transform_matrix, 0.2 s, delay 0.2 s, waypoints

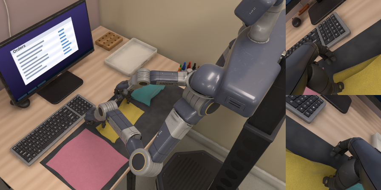R 530 95 759, -4 5 -100, 100 3 -4, 50, tips 15 15 125, 24 80 126, 6 80 126, -10 40 66, -22 40 59. L 524 292 758, -4 -6 -100, -100 -3 5, 52, tips 15 -14 125, 24 -80 126, 6 -81 125, -10 -41 65, -22 -39 59. Base. Camera -96 795 1843, 39 -54 -74, -79 -62 4
right matrix: -0.029 0.999 -0.042 0.530 0.998 0.031 0.048 0.095 0.049 -0.041 -0.998 0.759; gripper: 0.050; thumb: 0.015 0.015 0.125; index: 0.024 0.080 0.126; middle: 0.006 0.080 0.126; ring: -0.010 0.040 0.066; little: -0.022 0.040 0.059
left matrix: 0.029 -0.999 -0.044 0.524 -0.998 -0.027 -0.056 0.292 0.054 0.045 -0.997 0.758; gripper: 0.052; thumb: 0.015 -0.014 0.125; index: 0.024 -0.080 0.126; middle: 0.006 -0.081 0.125; ring: -0.010 -0.041 0.065; little: -0.022 -0.039 0.059
base: 0.000 0.000 0.000

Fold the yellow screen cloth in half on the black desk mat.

right matrix: -0.029 0.999 -0.035 0.537 0.998 0.031 0.049 0.094 0.050 -0.033 -0.998 0.774; gripper: 0.060; thumb: 0.015 0.010 0.125; index: 0.023 0.084 0.126; middle: 0.006 0.084 0.126; ring: -0.010 0.041 0.065; little: -0.021 0.040 0.059
left matrix: 0.030 -0.999 -0.035 0.531 -0.998 -0.028 -0.053 0.291 0.052 0.037 -0.998 0.773; gripper: 0.060; thumb: 0.015 -0.009 0.125; index: 0.024 -0.084 0.126; middle: 0.006 -0.085 0.125; ring: -0.010 -0.040 0.065; little: -0.021 -0.039 0.059
base: 0.000 0.000 0.001
